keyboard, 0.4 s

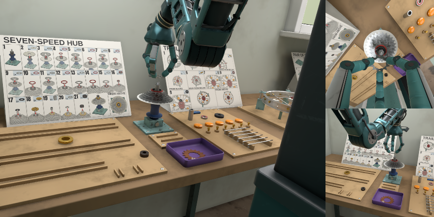R -2 172 885, 0 100 0, 71 0 -70, 35, tips 0 -24 151, 23 13 152, -23 14 152. Base. Camera 367, 4 32 95, 99 -11 0

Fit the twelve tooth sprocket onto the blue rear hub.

> d5 f35 w11 i1 e1 l2 x15
